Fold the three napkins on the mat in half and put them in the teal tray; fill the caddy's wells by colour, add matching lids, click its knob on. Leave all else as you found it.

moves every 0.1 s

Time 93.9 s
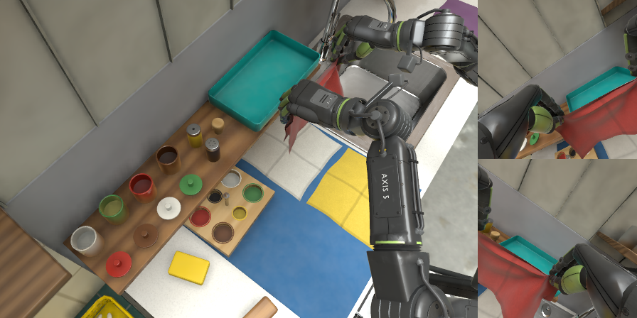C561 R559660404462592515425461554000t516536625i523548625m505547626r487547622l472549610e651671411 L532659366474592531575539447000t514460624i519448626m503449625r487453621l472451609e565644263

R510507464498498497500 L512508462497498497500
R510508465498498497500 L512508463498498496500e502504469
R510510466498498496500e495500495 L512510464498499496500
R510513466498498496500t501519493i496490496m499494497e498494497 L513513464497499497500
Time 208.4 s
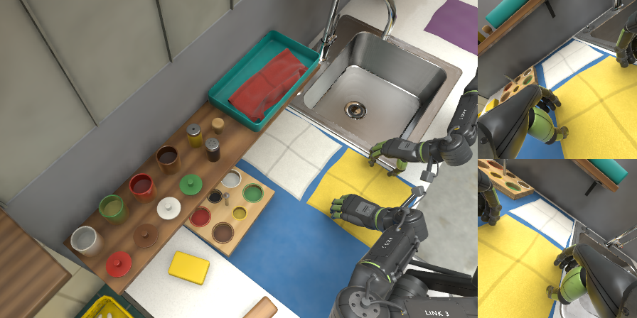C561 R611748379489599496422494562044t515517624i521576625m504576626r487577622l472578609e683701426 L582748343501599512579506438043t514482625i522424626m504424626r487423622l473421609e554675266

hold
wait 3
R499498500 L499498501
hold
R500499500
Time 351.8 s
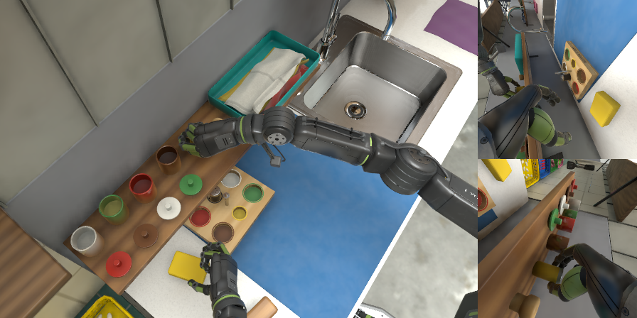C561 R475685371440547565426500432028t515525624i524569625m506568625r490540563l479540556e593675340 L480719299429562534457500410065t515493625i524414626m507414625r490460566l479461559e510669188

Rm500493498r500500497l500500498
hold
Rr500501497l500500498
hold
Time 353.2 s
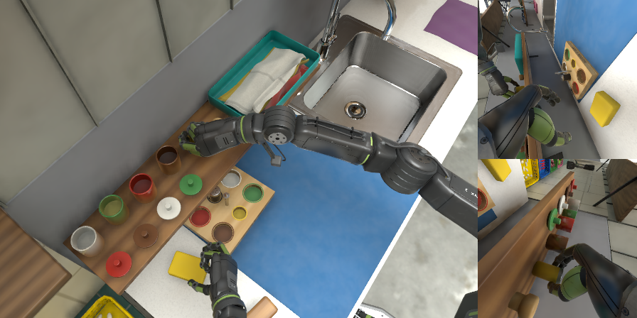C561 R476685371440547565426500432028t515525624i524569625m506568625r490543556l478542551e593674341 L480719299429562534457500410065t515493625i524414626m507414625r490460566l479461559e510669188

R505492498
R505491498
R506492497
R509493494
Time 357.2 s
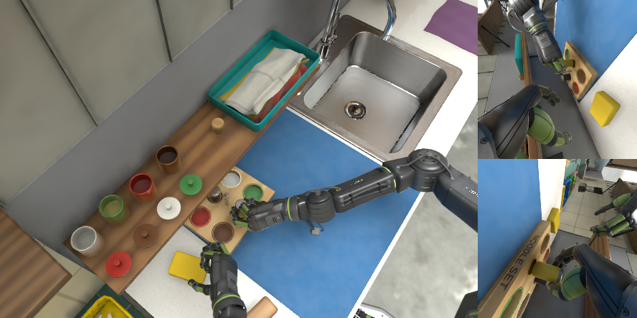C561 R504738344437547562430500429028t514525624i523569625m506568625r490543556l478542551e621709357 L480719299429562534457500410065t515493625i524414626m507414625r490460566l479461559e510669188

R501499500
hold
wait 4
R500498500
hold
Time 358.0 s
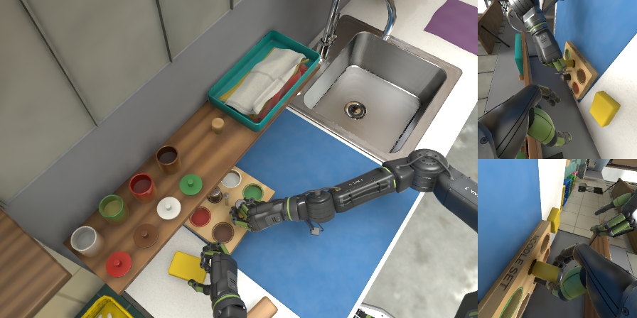C561 R504738344437547562430500429028t515525624i523569625m506567625r490543556l478542551e621709357 L480719299429562534457500410065t515493625i524414626m507414625r490460566l479461559e510669188

R501499500
hold
hold
R501499501
R500500501
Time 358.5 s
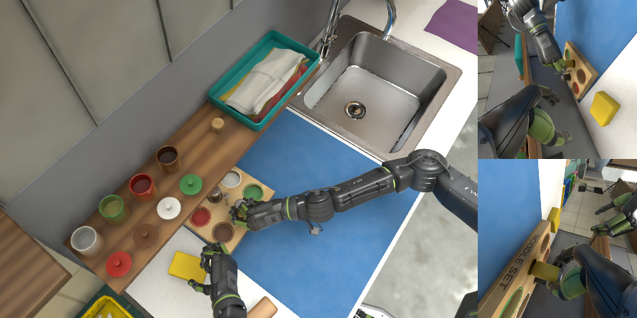C561 R503738344437547562430500429028t515525624i523569625m506567625r490543556l478542551e621709357 L480719299429562534457500410065t515493625i524414626m507414625r490460566l479461559e510669188

R500500500
R501501500
R501502500
R501503500
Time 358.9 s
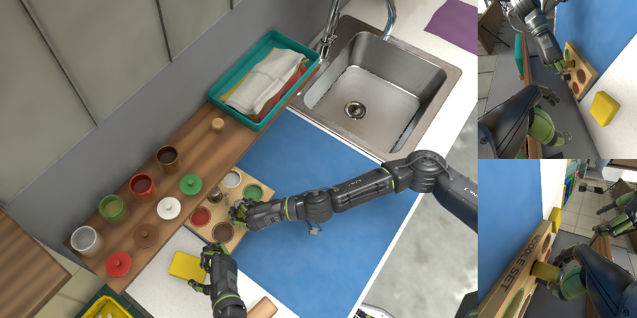C561 R503739344437547562430500429028t515525624i523569625m506567625r490543556l478542551e621710356 L480719299429562534457500410065t515493625i524414626m507414625r490460566l479461559e510669188

R501504500
R502505500
R502504500
R502502500
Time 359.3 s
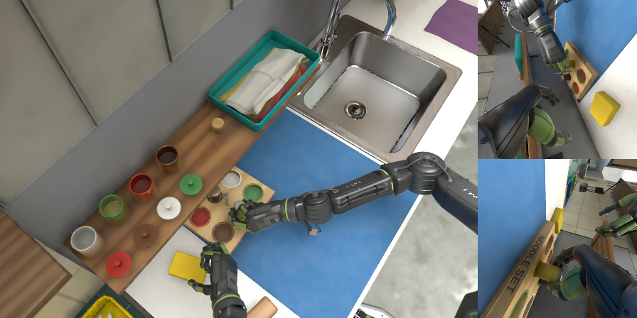C561 R503741345437547562430500429028t515525624i523569625m506567625r490543556l478542551e621711356 L480719299429562534457500410065t515493625i524414626m507414625r490460566l479461559e510669188

hold
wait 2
R501500500
R501501500
R501502500
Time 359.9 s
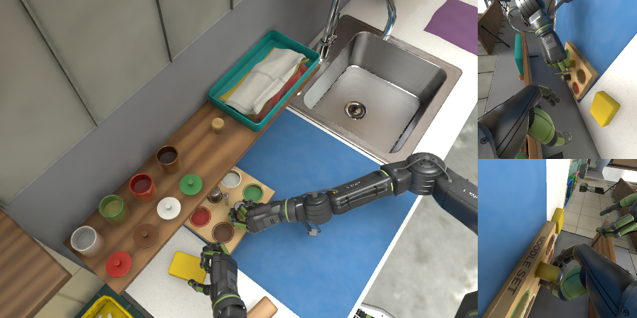C561 R503742344437547562430500429028t515525624i523569625m506567625r490543556l478542551e621711356 L480719299429562534457500410065t515493625i524414626m507414625r490460566l479461559e510669188

R501503500
R502503500
R502503499
R502503499
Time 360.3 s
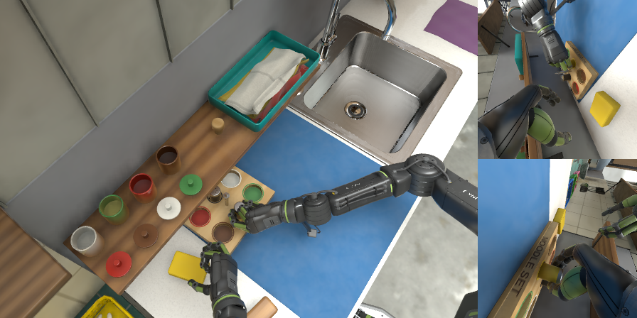C561 R503743345437547562430500429028t515525624i523569625m506567625r490543556l478542551e621713355 L480719299429562534457500410065t515493625i524414626m507414625r490460566l479461559e510669188

R501502500
R501500500
hold
hold
Rt501511498i500494499m500495499 L502497501
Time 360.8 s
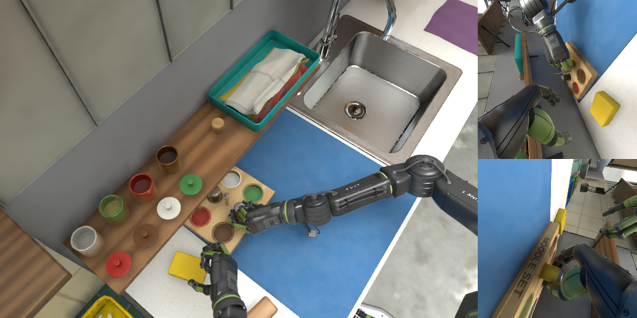C561 R503744344437547562430500429028t515525624i523569625m506567625r490543556l478542551e621713355 L480719299429562534457500410065t515493625i524414626m507414625r490460566l479461559e510669188

Rt500504500i500498500m500498500 L502495502i500499500
Rt500499500i500501500m500501500 L502492503501499501500t500495500i500501500m500503500r500500499l500500499
R502499500t500497500i500503500m500503500 L503489504t500499500i500499500m500501500r499500500l501500500
Rt500495500i500505500m500505500e499496500 L504486505501498501500t500501500i500500499m500499500r500500501
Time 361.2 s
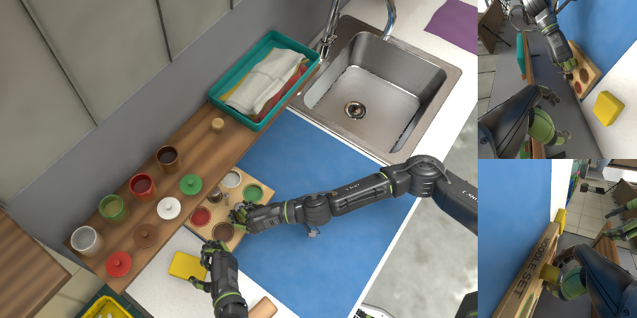C561 R503744344437547562430500429031t514523625i524570625m506569625r490543556l478542551e621713355 L480717300428561534458501409062t515491625i524414626m507415625r490460565l479461559e510668189

R501498500t501492500i500509500m500509500r500498504l501498502 L504484507r500500501l500500501
R502495500t501494500i500506500r500499504l500499502 L504482508501498501500
R503493498m500504500r500498507l501498505 L504481508501498501500
R505489497l500499504 L505480509501498501500
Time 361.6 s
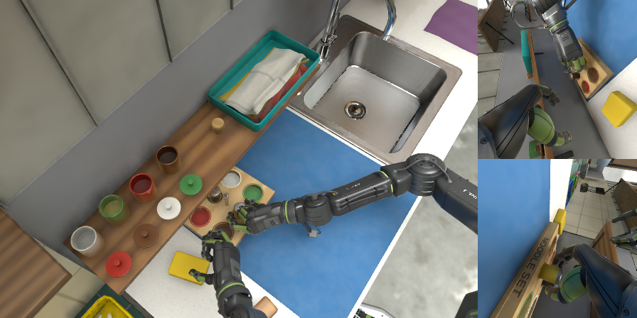C561 R503744344437547562430500429047t515516625i524578625m506577625r490541559l478541553e621712355 L481710303427560532461501408065t515493625i524413625m507413625r490460566l479461560e510665192

R506487497r500500504 L504480510501497501500t500501500i500499501m500499500
R506486497r500500502l500500502 L504481510501497501500
R507485496r500500502 L505481511501498502500
R509484497l500500502 L505480513501498502500
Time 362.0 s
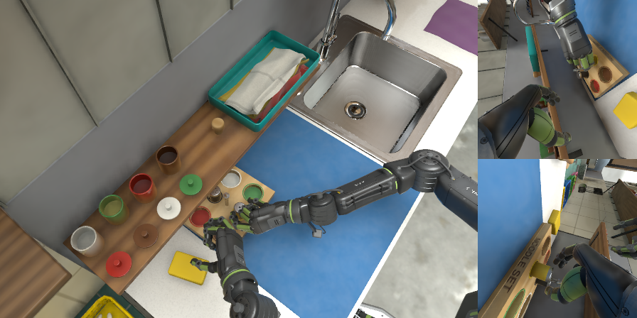C561 R506738342437547562430500429047t515515625i524578625m506578625r490540565l478539558e623709357 L483701308424558530464502407066t515493625i524412626m507413625r490460566l478461560e510662196

R512484499500499499500r500500501 L506480515501498501500
R516485503499499499500 L507478517501497501500
R519484506498499498500l501500501 L508476520501497502500e503487523
R521483509497498498500 L509476523501497502500e504486526
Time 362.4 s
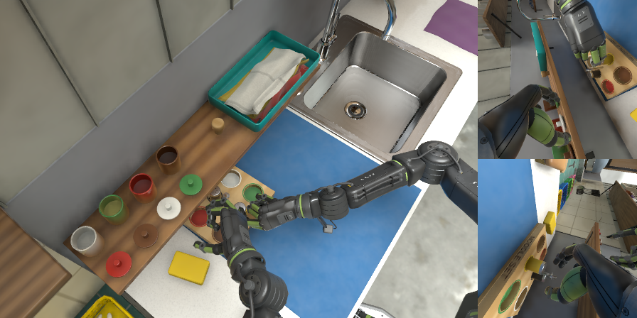C561 R512731343437549560431500428047t515515625i524578625m506578625r490540566l478539559e628704361 L485692316422556528468503405066t515493625i524412626m507413625r490460566l478461560e511657204

R522484511498498498500 L508477523501497502500e505488527
R521486513498498497500 L507479523502497501500e506489526
R519488514498498497500t500501500 L505482522502497501500e506492526
R516488517498498498500 L503486520501498501500
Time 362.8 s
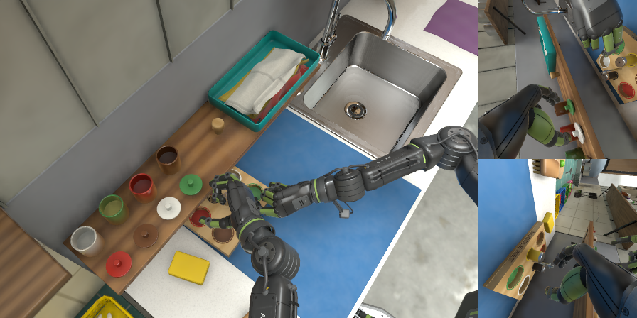C561 R521725349437553557433500426047t515515625i524578625m506578625r490540566l479539560e636696366 L487683326420554525473504404066t515493625i524412626m507413625r490460566l478461560e513652215

R516490520498498497500t500502500i500499500m500499500 L501491518500499501500
R516490524498498497500t500501500 L497496516500499501500
R517491527497498497500t500502500 L494499516501499500500
R518491530497498497500t499500500 L492501517501499500500
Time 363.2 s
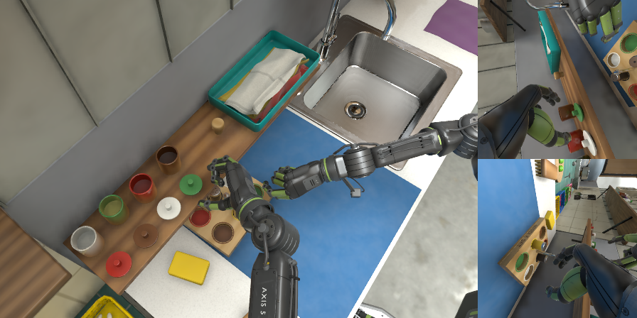C561 R528722360438558553436500423045t516517625i524577625m506577625r490540566l479539560e645687369 L486681335419554524474504403066t515493625i524412626m507413625r490460566l478461560e515652224

R518491531498497497500t499500500i500499500 L491501518
R518491532498497497500 L489502518500499500500
R518492531498498497500t500501500m500499500 L488503518
R516493528498498498500 L488502517
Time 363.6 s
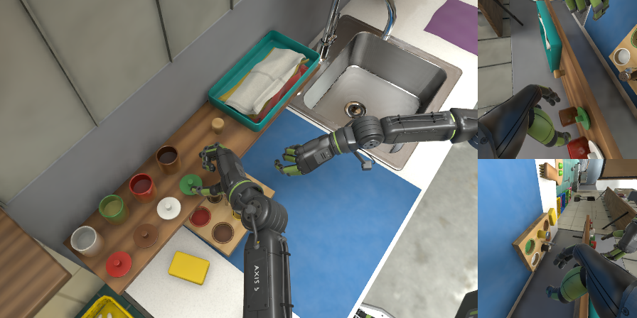C561 R536718374438562549438501421044t515517625i524576625m506576625r490540566l479539560e653682370 L481682343419554522476504403066t515493625i524412626m507413625r490460566l478461560e517654233

R514494526498498498500i500499500e507501500 L488502515
R512494522498498498500 L489502513501499501500
R510494518499498498500 L491502510
R508496512 L494501507
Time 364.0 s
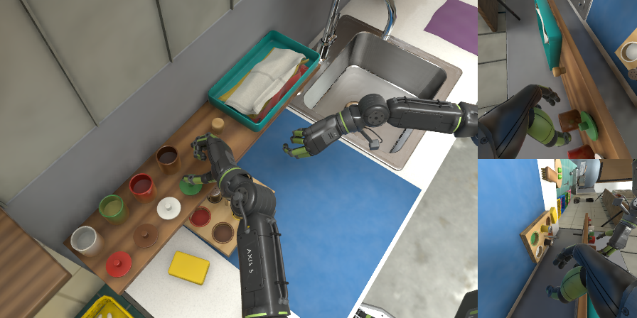C561 R541716385439565545441500419043t515518625i524575625m506576625r490540566l479539560e656683370 L476684350418554522477504403066t515493625i524412626m507413625r490460566l478461560e520657241

R505497507500500499500 L497500503
R502498502 L499499500500500500500
hold
R500498498500500500500
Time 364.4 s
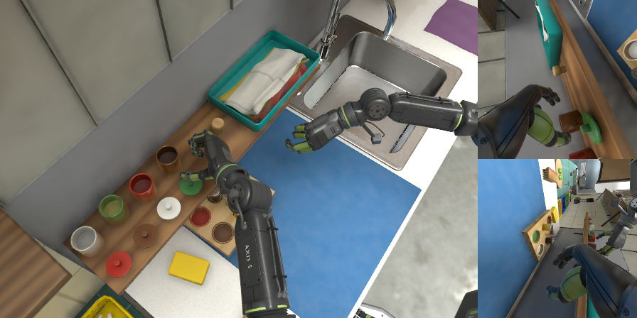C561 R542716387439566544441500419043t515518625i524575625m506576625r490540566l479539560e657683370 L475684352418554522477504403066t515493625i524412626m507413625r490460566l478461560e521658243

hold
R501499499
hold
L500500497
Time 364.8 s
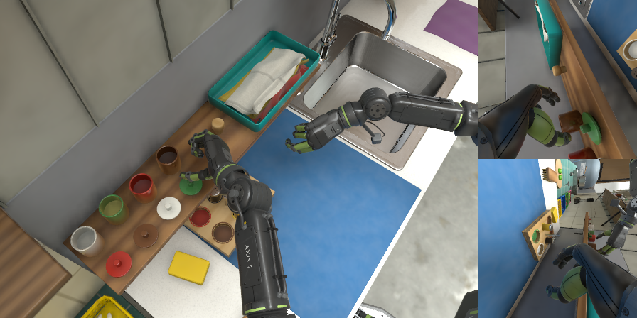C561 R542716388439566544441500419043t515518625i524575625m506576625r490540566l479539560e657683370 L475684352418554522477504403066t515493625i524412626m507413625r490460566l478461560e521658243

L500500496
hold
hold
hold
L498499499
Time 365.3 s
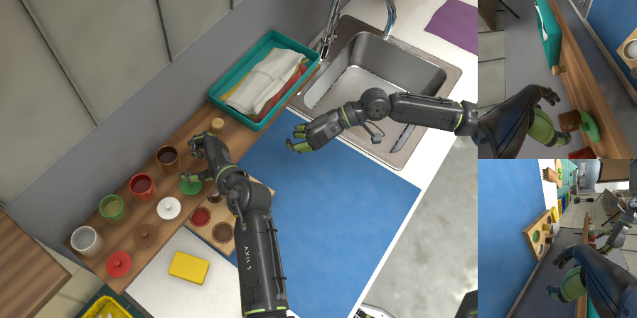C561 R542716388439566544441500419043t515518625i524575625m506576625r490540566l479539560e657683370 L474684351418554522477504403066t515493625i524412626m507413625r490460566l478461560e520658242

L495500499t500502500i500498500e503500505
L493501500t500496500i500501500m500503500r500500499l500500499
L491501500t500500499m499500500
L490502501t500493500i500502500m500504500r500500499
